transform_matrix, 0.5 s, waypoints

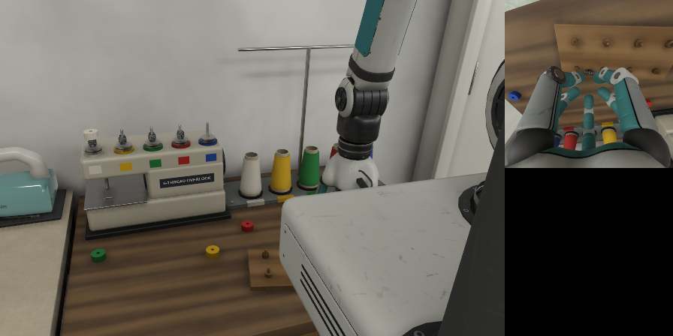R 432 -25 84, 0 0 -100, 91 42 0, 32, tips 0 -24 146, 23 -7 147, 14 19 147, -14 19 147, -23 -8 147. Base. Camera -156 340 524, 86 -26 -44, -28 -96 2
matrix: -0.424 0.906 -0.001 0.432 0.906 0.424 -0.002 -0.025 -0.001 -0.002 -1.000 0.084; gripper: 0.032; thumb: 0.000 -0.024 0.146; index: 0.023 -0.007 0.147; middle: 0.014 0.019 0.147; ring: -0.014 0.019 0.147; little: -0.023 -0.008 0.147
base: 0.000 0.000 0.000

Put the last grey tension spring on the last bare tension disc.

matrix: -0.468 0.884 0.001 0.433 0.884 0.468 0.003 -0.025 0.002 0.002 -1.000 0.027
